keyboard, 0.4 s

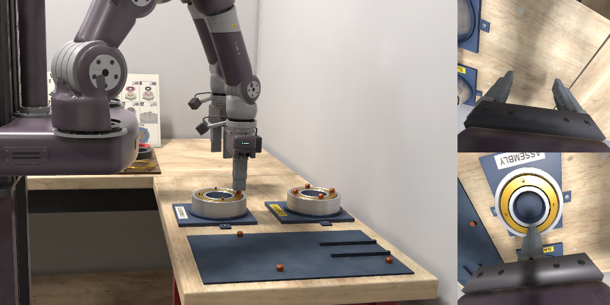R 35 317 1232, 1 100 1, -19 -1 98, 0. L -8 283 1465, 1 100 0, -38 0 93, 81. Base. Camera 390, 1 19 98, 100 -4 0

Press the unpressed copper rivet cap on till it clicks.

R> r8 s1
